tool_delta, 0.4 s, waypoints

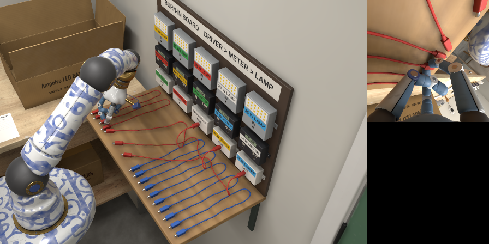R -266 1041 1120, -38 89 -23, -76 -45 -47, 18, tips 0 27 99, 11 3 144, -11 2 144. Base. Camera 1053, 1 68 73, 100 -2 0

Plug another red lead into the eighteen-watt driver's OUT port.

R505508468507499522485t500500500i484499492m515498492 B500500500
